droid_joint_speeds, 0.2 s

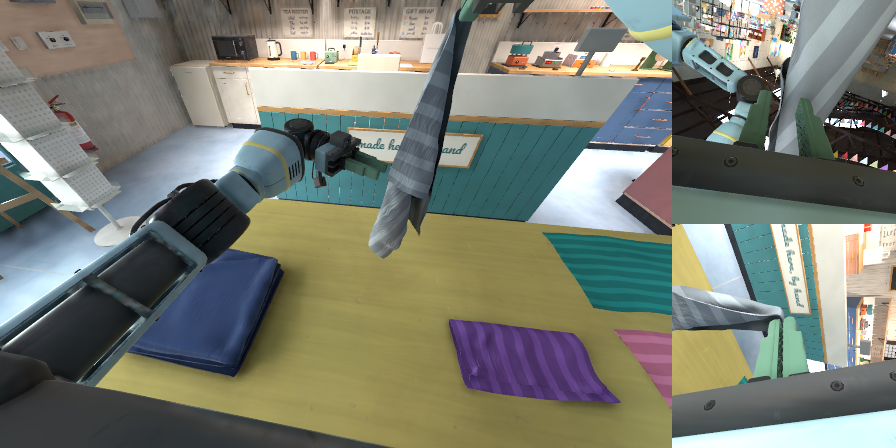R joints 127 17 -54 92 48 -106 144, 581 -98 1376, 85 0 -52, 52 0 85, 2. L joints 102 1 -51 22 136 -101 -85, 594 -11 1134, -44 -90 -8, 90 -44 -2, 26. Torso joints 447. Base. Head 9 43. Camera 172 12 1366, 72 11 -68, 15 -99 0

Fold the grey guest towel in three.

[0.00, 0.01, 0.00, 0.00, 0.00, 0.00, 0.00, 1.00, -0.14, 0.05, 0.03, 0.42, -0.03, 0.25, 0.16, 0.77, 0.000, 0.000, 0.000, 0.00, 0.00, 0.00]
